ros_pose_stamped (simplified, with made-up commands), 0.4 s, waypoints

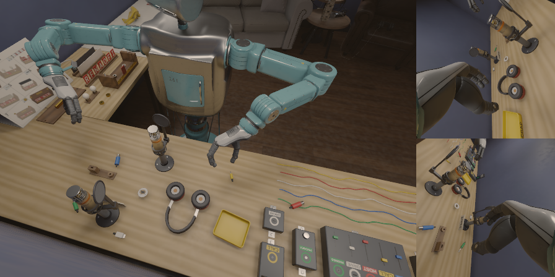R 489 -289 303, 39 -4 -92, 45 88 15, 60, tips 15 9 124, 21 84 125, 4 84 125. L 488 266 232, 39 2 -92, -44 88 -16, 52, tips 15 -13 124, 21 -81 125, 4 -80 125. Base. Camera 834 302 823, -58 -15 -80, -26 97 0
right_pose: {position: {x: 0.4886, y: -0.2890, z: 0.3027}, orientation: {x: 0.242, y: 0.949, z: 0.029, w: 0.198}}
right_gripper: {position: 0.0598}
right_thumb: {thumb_x: 0.0149, thumb_y: 0.0093, thumb_z: 0.1243}
right_index: {index_x: 0.0212, index_y: 0.0839, index_z: 0.1253}
right_middle: {middle_x: 0.0041, middle_y: 0.0842, middle_z: 0.1253}
left_pose: {position: {x: 0.4876, y: 0.2664, z: 0.2323}, orientation: {x: -0.239, y: 0.950, z: -0.037, w: 0.197}}
left_gripper: {position: 0.0522}
left_thumb: {thumb_x: 0.0149, thumb_y: -0.0132, thumb_z: 0.1242}
left_index: {index_x: 0.0213, index_y: -0.0805, index_z: 0.1251}
left_middle: {middle_x: 0.0037, middle_y: -0.0804, middle_z: 0.1254}
base: {forward: 0.0000, left: 0.0000, turn_left: 0.000}

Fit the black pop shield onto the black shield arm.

right_pose: {position: {x: 0.4902, y: -0.2922, z: 0.3017}, orientation: {x: 0.237, y: 0.950, z: 0.025, w: 0.201}}
right_gripper: {position: 0.0600}
right_thumb: {thumb_x: 0.0150, thumb_y: 0.0093, thumb_z: 0.1243}
right_index: {index_x: 0.0211, index_y: 0.0847, index_z: 0.1253}
right_middle: {middle_x: 0.0041, middle_y: 0.0844, middle_z: 0.1253}
left_pose: {position: {x: 0.4876, y: 0.2665, z: 0.2323}, orientation: {x: -0.238, y: 0.950, z: -0.037, w: 0.198}}
left_gripper: {position: 0.0523}
left_thumb: {thumb_x: 0.0150, thumb_y: -0.0129, thumb_z: 0.1242}
left_index: {index_x: 0.0213, index_y: -0.0807, index_z: 0.1251}
left_middle: {middle_x: 0.0038, middle_y: -0.0805, middle_z: 0.1253}
base: {forward: 0.0001, left: 0.0000, turn_left: 0.000}
